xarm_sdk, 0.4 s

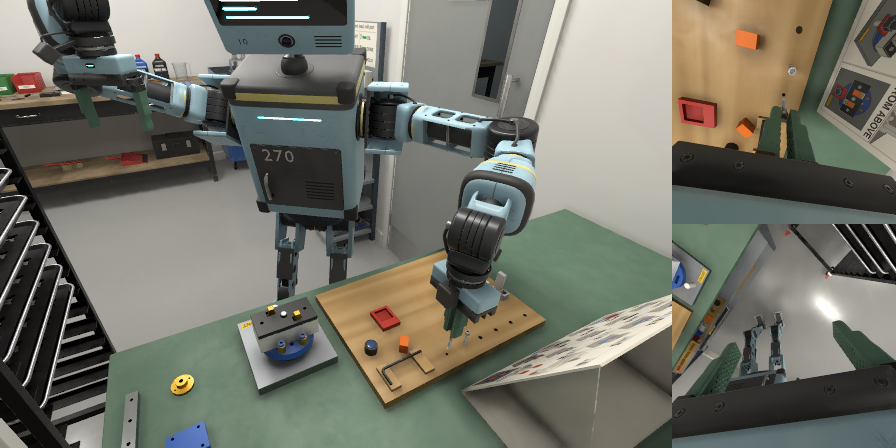R 410 -257 410, 0 0 -100, 0 -100 0, 110. L 524 422 95, 1 0 -100, 79 61 1, 9. Base. Camera 1008 296 603, -83 -16 -53, -19 98 0
right.set_servo_cartesian([409.8, -257.3, 409.6, -179.9, -0.1, 0.0])
right.set_gripper_position(850)
left.set_servo_cartesian([523.8, 421.7, 94.9, 179.5, 0.3, 127.5])
left.set_gripper_position(68)
base.move(0.0, 0.0, 0.0)

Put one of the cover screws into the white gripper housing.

right.set_servo_cartesian([409.7, -257.2, 409.8, -179.9, -0.2, 0.0])
left.set_servo_cartesian([525.5, 368.2, 131.7, 179.5, 0.3, 127.5])
left.set_gripper_position(1)
